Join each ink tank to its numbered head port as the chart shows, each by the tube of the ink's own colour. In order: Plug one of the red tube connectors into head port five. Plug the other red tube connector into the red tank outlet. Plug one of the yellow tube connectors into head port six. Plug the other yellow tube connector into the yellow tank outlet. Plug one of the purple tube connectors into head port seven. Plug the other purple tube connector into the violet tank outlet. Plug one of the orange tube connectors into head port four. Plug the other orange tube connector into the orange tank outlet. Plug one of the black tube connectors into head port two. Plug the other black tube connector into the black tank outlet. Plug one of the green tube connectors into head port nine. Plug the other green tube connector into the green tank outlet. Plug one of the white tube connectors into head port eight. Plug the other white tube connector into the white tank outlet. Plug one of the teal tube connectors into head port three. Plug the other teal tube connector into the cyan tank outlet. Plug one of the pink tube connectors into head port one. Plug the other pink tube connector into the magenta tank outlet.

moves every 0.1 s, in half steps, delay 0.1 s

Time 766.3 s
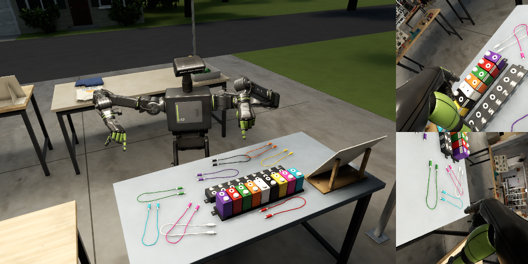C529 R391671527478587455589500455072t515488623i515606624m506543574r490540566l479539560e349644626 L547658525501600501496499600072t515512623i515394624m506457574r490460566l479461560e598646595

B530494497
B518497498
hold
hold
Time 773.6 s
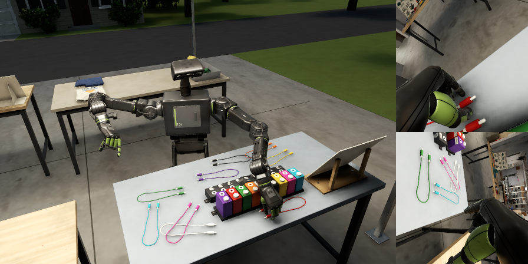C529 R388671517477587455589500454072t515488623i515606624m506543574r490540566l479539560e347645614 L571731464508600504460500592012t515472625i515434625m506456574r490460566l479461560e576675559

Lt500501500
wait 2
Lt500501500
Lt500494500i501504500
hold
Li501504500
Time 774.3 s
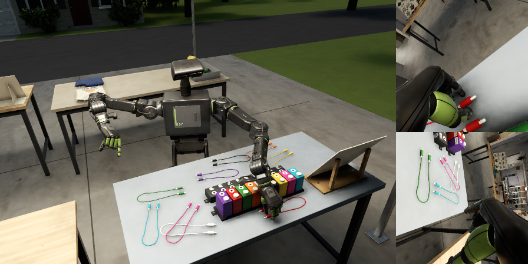C529 R388671517477587455589500454072t515488623i515606624m506543574r490540566l479539560e347645614 L571731464508600504460500592009t515471625i515436625m506456574r490460566l479461560e576675560

Lt500494499i500504500
Lt500495499i500504500
Lt500495500i500504500
Lt500499499i500502499
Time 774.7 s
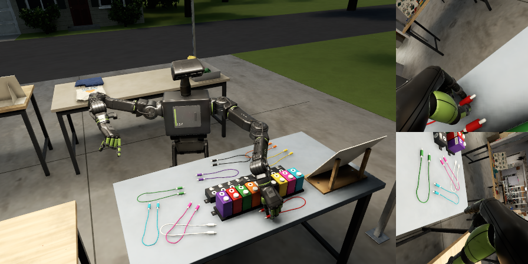C529 R388671517477587455589500454072t515488623i515606624m506543574r490540566l479539560e347645614 L572731464508600504460500592002t515465624i516440626m506456574r490460566l479461560e576675560

Lt501493497i501508497m500500498r500500499l500500499
Lt501487495i502513495m500500497r500500497l500500497
Lt501485495i502514495m500500497l501500497
Lm500500497r500500497
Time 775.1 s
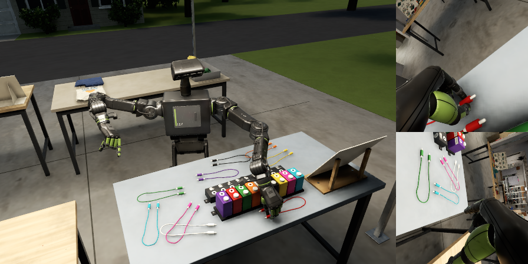C529 R388671517477587455589500454072t515488623i515606624m506543574r490540566l479539560e347645614 L572731464508600504460500592000t515464624i516441625m506456572r490460564l479461558e576675560

Lm500500497r500500497l501499498
Lm500500497l500500498
Lm500500497r500500497l500500498
Lm500500497l500500498
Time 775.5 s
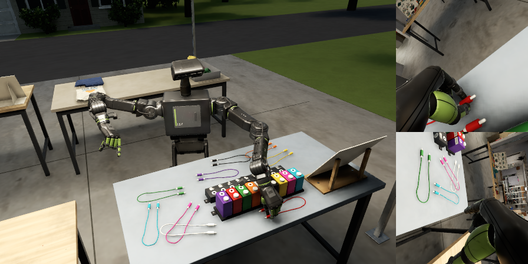C529 R388671517477587455589500454072t515488623i515606624m506543574r490540566l479539560e347645614 L572731464508600504460500592000t515463624i516442625m506456568r490460561l479460555e576675560

Lm500500497r500499497l500499498
hold
Lt502486495m500500497r500499498l500499498
hold
L501486502
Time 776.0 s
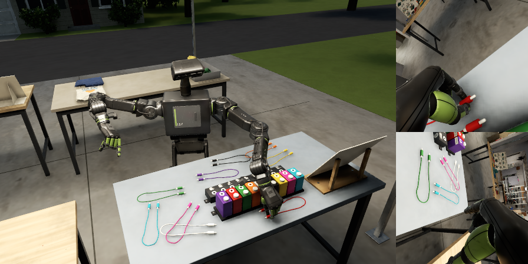C529 R388671517477587455589500454072t515488623i515606624m506543574r490540566l479539560e347645614 L572731464508600504460500592000t515463624i516442625m506456565r490459558l479459552e576675560

L501466502m500499499r499499499l500499499
L501444502
L501430504
L501416504e502460499
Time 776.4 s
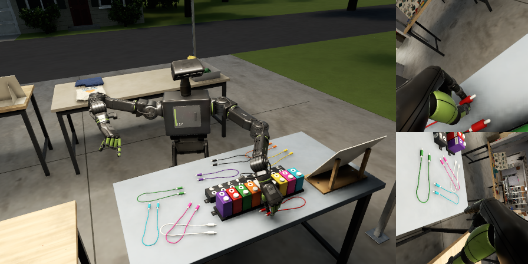C529 R388671517477587455589500454072t515488623i515606624m506543574r490540566l479539560e347645614 L571724464508600503460500592000t515463624i516442625m507455563r490458556l478458551e577673560

L501404504e501450497
L500392504
L501394508499500503500
L500392511498498505500
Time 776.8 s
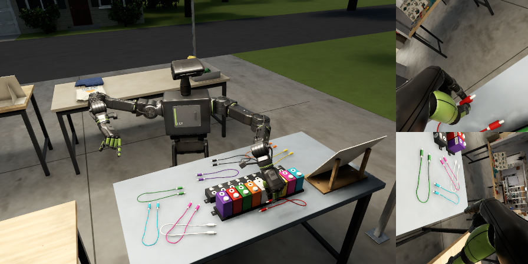C529 R388671517477587455589500454072t515488623i515606624m506543574r490540566l479539560e347645614 L572704464508600503460500592000t515463624i516442625m507455563r490458556l478458551e577663560

L503396518498496505500
L502394523498496507500
L504396526497496508500e502450510
L502396527497496508500e500450511
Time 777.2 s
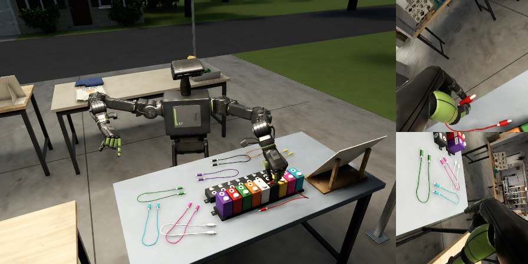C529 R388671517477587455589500454072t515488623i515606624m506543574r490540566l479539560e347645614 L572681467504600502458500591000t515463624i516442625m507455563r490458556l478458551e577653561

L502396529497496510500e495452508
L500396528495496510500e490452508
L500400528495496510500e486454509
L501396530495496510500
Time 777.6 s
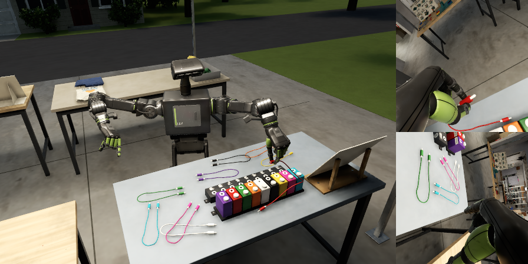C529 R388671517477587455589500454072t515488623i515606624m506543574r490540566l479539560e347645614 L572659472497600498455500589000t515463624i516442625m507455563r490458556l478458551e577643563

L498396535493494511500
L495400538492492514500
L494402541491490516500
L491402544488490519500
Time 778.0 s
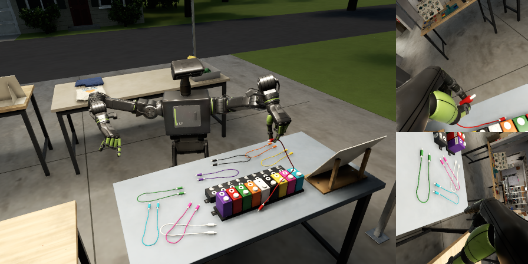C529 R388671517477587455589500454072t515488623i515606624m506543574r490540566l479539560e347645614 L571636479488599493451500587000t515463624i516442625m507455563r490458556l478458551e574632566

L488404547486488520500
L487406550487488522500
L486406548486488520500e495456527
L483410551487490518500e494456530
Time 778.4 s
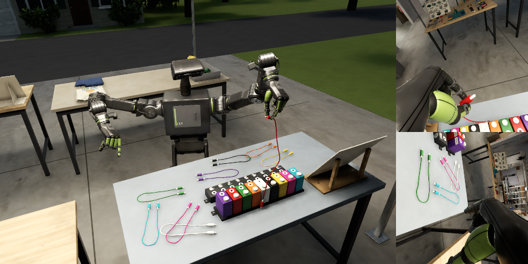C529 R388671517477587455589500454072t515488623i515606624m506543574r490540566l479539560e347645614 L567615488474595482443500582000t515463624i516442625m507455563r490458556l478458551e573624570

L480414559489494517500
L472432566495504508500
L461454577502516495500
L459472573508522488500
